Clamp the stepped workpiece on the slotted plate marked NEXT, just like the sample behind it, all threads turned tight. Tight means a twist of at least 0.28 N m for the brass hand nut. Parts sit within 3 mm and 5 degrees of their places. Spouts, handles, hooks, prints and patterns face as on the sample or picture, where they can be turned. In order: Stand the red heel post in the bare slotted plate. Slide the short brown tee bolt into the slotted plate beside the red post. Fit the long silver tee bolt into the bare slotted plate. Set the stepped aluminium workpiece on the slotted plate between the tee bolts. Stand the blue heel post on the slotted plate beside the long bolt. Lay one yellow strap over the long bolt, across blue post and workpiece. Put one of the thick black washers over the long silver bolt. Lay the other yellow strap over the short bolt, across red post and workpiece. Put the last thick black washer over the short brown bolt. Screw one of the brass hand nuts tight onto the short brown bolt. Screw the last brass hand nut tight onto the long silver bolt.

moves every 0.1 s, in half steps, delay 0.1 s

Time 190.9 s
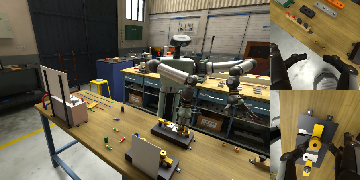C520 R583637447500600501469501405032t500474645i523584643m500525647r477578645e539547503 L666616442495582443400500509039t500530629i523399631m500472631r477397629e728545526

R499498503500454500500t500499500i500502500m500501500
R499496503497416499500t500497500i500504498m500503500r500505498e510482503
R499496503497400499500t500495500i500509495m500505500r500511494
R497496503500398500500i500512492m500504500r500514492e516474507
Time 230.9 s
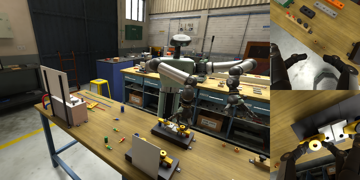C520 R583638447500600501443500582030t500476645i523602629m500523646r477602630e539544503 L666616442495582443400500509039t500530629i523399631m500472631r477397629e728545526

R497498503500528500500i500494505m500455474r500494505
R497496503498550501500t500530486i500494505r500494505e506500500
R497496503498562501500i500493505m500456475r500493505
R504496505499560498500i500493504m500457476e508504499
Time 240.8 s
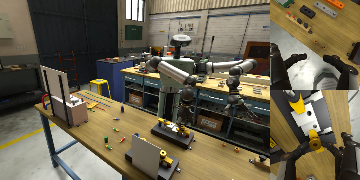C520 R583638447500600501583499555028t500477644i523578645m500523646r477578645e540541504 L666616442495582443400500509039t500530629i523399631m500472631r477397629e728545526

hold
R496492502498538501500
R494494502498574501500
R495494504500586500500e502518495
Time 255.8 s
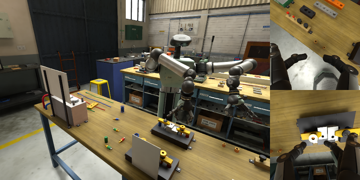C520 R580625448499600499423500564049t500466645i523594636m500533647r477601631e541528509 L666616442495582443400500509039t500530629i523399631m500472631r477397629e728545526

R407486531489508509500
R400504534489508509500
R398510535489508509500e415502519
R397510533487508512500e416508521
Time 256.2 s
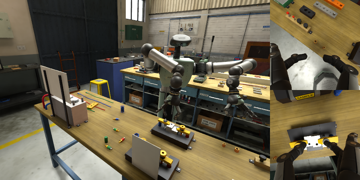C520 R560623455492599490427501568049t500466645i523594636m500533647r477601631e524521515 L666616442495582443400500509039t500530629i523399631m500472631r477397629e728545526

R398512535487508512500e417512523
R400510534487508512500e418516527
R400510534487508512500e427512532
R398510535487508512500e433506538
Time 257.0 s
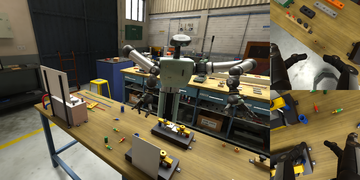C520 R515628469475593474435504576049t500466645i523594636m500533647r477601631e488525532 L666616442495582443400500509039t500530629i523399631m500472631r477397629e728545526

R398510537489508511500e442522554
R402510540491508510500e445522557
R403510542490508508500
R403510542490508508500e438550571
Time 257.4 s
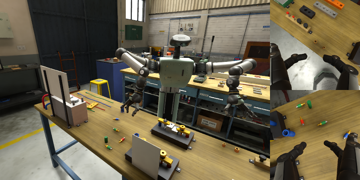C520 R493630477467589468439506579049t500466645i523594636m500533647r477601631e474531545 L666616442495582443400500509039t500530629i523399631m500472631r477397629e728545526

R401512544492510507500e442558575
R402512546494510507500e450564579
R402512546495508509500e453574586
R405510547497508508500e462580587
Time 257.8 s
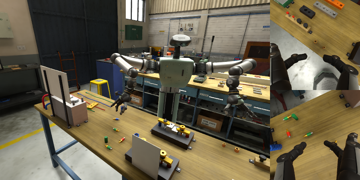C520 R472633486460585466444507583049t500466645i523594636m500533647r477601631e460544563 L666616442495582443400500509039t500530629i523399631m500472631r477397629e728545526

R406512551496508506500e473574589
R408512550496508506500e482568589
R408510550498508505500
R408510555500510504500
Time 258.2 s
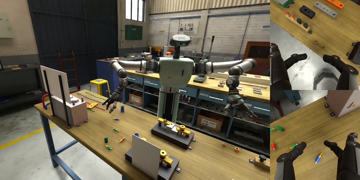C520 R451635496455582466449507585049t500466645i523594636m500533647r477601631e454561584 L666616442495582443400500509039t500530629i523399631m500472631r477397629e728545526

R410510554498510505500e503540572
R412510553500508504500e506530569
R411510558502508504500e510530563
R413508557501508502500
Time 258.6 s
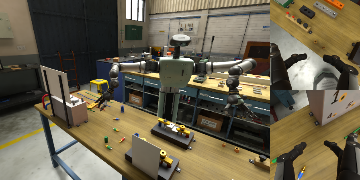C520 R430638508450581469454506589049t500466645i523594636m500533647r477601631e455571601 L666615442495582443400500509039t500530629i523399631m500472631r477397629e728545526

R414510559501508502500
R416510558502508504500
R416510558503508503500e510516530
R416510558503508501500e510516524
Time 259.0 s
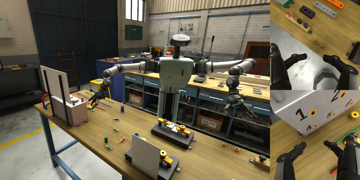C520 R410640521447581473460504591049t500466645i523594636m500533647r477601631e458576613 L666615442495582443400500509039t500530629i523399631m500472631r477397629e728545526

R414508559503510501500e507512517
R415508561503510501500e505504511
R416508560503508501500e502500506
R418508557503508501500e499496498
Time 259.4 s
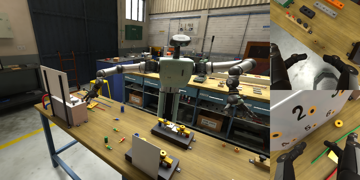C520 R391643534446581479466502594049t500466645i523594636m500533647r477601631e460579617 L666615442495582443400500509039t500530629i523399631m500472631r477397629e728545526

R416510560503508503500e497494493
R421508556503508503500e495494487
R430508550503508501500e492492481
R446510537503506501500e492488481
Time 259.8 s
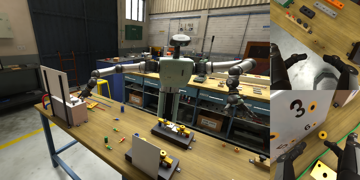C520 R372645546444581484471499596049t500466645i523594636m500533647r477601631e459578616 L666615442495582443400500509039t500530629i523399631m500472631r477397629e728545526

R467516524e493486483
R484516513501502502500e495488489
R496514506e498492494
R501510502
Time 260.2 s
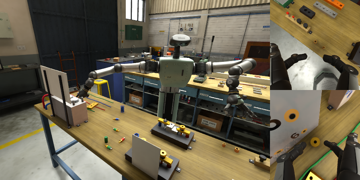C520 R365649551443581486474498596049t500466645i523594636m500533647r477601631e458575613 L666615442495582443400500509039t500530629i523399631m500472631r477397629e728545526

R503506501
R503502501
hold
hold
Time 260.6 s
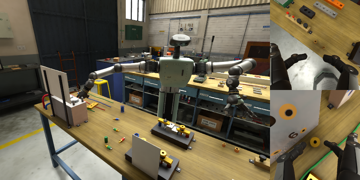C520 R365651551443581486474498596049t500466645i523594636m500533647r477601631e458575612 L666616442495582443400500509039t500530629i523399631m500472631r477397629e728545526

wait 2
R504498500
hold
R503498503
R503498503
hold
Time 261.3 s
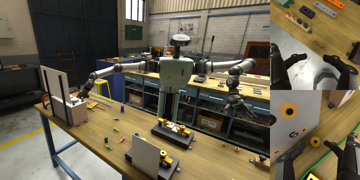C520 R365651551443581486474498596049t500466645i523594636m500533647r477601631e458575612 L666615442495582443400500509039t500530629i523399631m500472631r477397629e728545526

hold
R498506501
R493516499
R490522497501500502500e493486477
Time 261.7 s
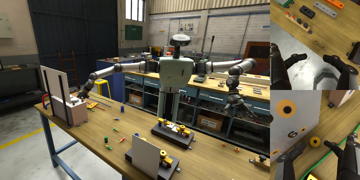C520 R365653551443581486474498596049t500466645i523594636m500533647r477601631e458575612 L666615442495582443400500509039t500530629i523399631m500472631r477397629e728545526

R491522499e492480475
R496520500e494484479
R500514500e496492484
hold
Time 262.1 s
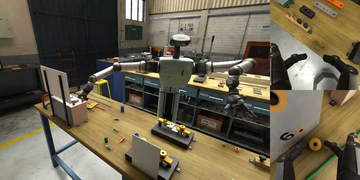C520 R363658550443581487474497596049t500466645i523594636m500533647r477601631e456572607 L666616442495582443400500509039t500530629i523399631m500472631r477397629e728545526

R503498501
hold
Rt500503500i500508493m500496500r500502498
Rt500506500m500493500
Rt500510500m500490500
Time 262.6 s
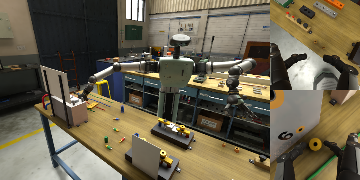C520 R363659550443581487474497596046t500467645i523596635m500531647r477601631e456572607 L666615442495582443400500509039t500530629i523399631m500472631r477397629e728545526

hold
Rt500505499i500504497m500491498r500501499
Rt500512496i500501499m500480493r500499501
Rt500519493i500497502m500470487r500496503
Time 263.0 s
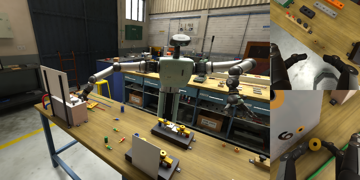C520 R363659550443581487474497596031t500474645i523600632m500523646r477600632e456572607 L666615442495582443400500509039t500530629i523399631m500472631r477397629e728545526

Rt500520493i500494505m500470487r500494505
Rt500521493i500494505m500470487r500493505
Ri500494505r500493505
Ri500494504r500494504
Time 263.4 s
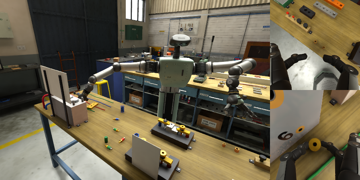C520 R363659550443581487474497596028t500476644i523594636m500522646r477593637e456572607 L666615442495582443400500509039t500530629i523399631m500472631r477397629e728545526

Rr500494504
hold
R503488501i500496503r500496502
R504470500i500495503
